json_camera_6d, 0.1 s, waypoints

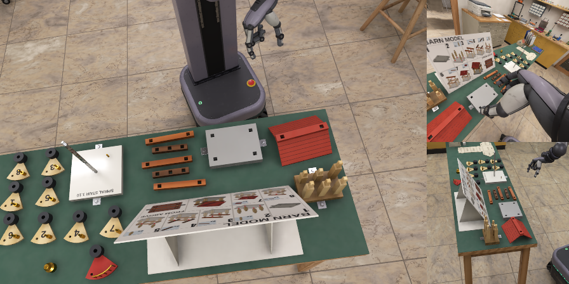R 122 -218 784, 34 74 59, -90 43 -3, 38, tips 13 5 105, 13 74 105, 5 36 63, -9 33 55. Base. Camera 958, -9 -43 -90
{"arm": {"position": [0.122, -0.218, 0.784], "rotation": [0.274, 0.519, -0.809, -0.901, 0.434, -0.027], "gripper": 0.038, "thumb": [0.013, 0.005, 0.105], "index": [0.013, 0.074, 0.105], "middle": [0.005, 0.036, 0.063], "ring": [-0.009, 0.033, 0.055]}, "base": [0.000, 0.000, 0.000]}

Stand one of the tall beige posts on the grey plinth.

{"arm": {"position": [0.142, -0.133, 0.812], "rotation": [0.271, 0.518, -0.811, -0.892, 0.452, -0.009], "gripper": 0.016, "thumb": [0.013, 0.020, 0.104], "index": [0.013, 0.058, 0.105], "middle": [0.005, 0.036, 0.064], "ring": [-0.009, 0.033, 0.055]}, "base": [0.000, 0.000, 0.000]}
